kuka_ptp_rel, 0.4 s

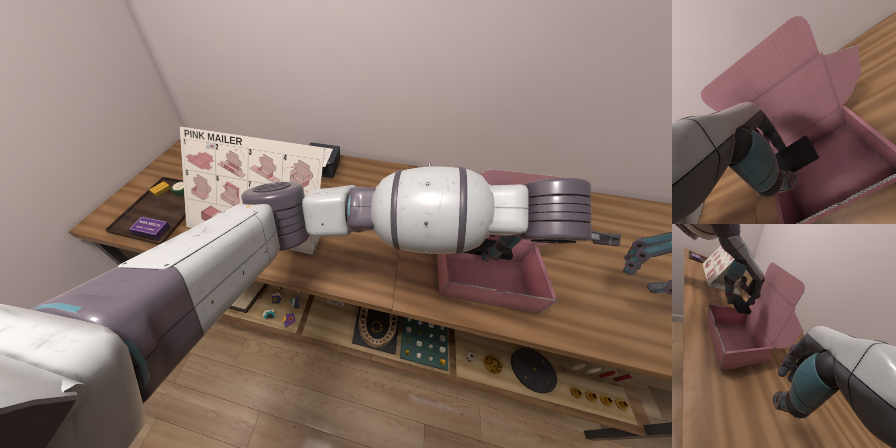R joints 20 61 11 94 98 -75 -46, 599 -544 150, 6 19 -98, 70 69 17, 28, tips 21 34 153, 30 82 155, 6 82 155. L joints 81 5 -77 103 27 -105 84, 609 -229 143, -1 1 -100, -100 -4 1, 22, tips 22 -29 153, 23 -86 154, 9 -56 78. Torso joints 517. Base. Head 14 49. Camera 165 20 637, 64 16 -75, 25 -97 0

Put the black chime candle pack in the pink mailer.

R: PTP_REL {A1 0.10, A2 0.01, A3 -0.18, A4 0.10, A5 -0.12, A6 0.05, A7 0.17}
R: GRIP(28.0)
L: PTP_REL {A1 0.36, A2 -5.54, A3 -6.89, A4 -10.33, A5 -0.56, A6 7.37, A7 4.01}
L: GRIP(6.2)
